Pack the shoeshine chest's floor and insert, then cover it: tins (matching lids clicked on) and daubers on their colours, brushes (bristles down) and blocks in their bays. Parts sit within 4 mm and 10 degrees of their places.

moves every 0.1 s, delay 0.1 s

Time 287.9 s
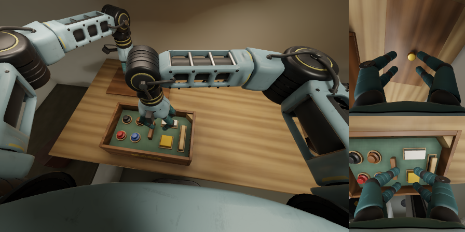C560 R489602302504600500599496484026t519479631i519521631m481521631r481479631e563551300 L454614376499600499498501600040t519528631i519472631m481472631r481528631e420547308

R569493493500500501500 L516520506501512500500
R569494493 L509518502
R570494493499500500500 L503514500
R569494493499500500500 L500508499
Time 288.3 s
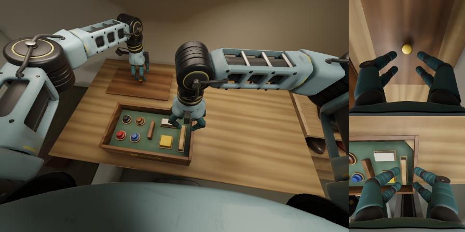C560 R512599300502600501599498484026t519479631i519521631m481521631r481479631e587551294 L461621379499600499516501599040t519528631i519472631m481472631r481528631e429552310

R569494493499500501500
R568494494 L500501498
R566495494500500500500
R558495494
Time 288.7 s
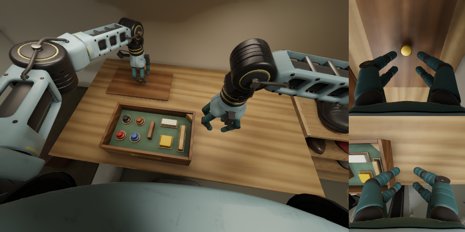C560 R536597298500600500599500484026t519479631i519521631m481521631r481479631e609551278 L461624379499600500516500599040t519528631i519472631m481472631r481528631e430553310

R548496495
R535497496
R523498497 L499499499
hold
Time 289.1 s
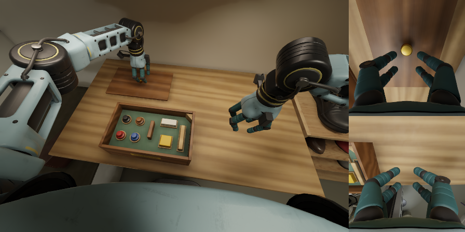C560 R555595297500600501599500484026t519479631i519521631m481521631r481479631e621550259 L461624379499600500516500599040t519528631i519472631m481472631r481528631e429553310

R504499499500500500500
hold
hold
hold
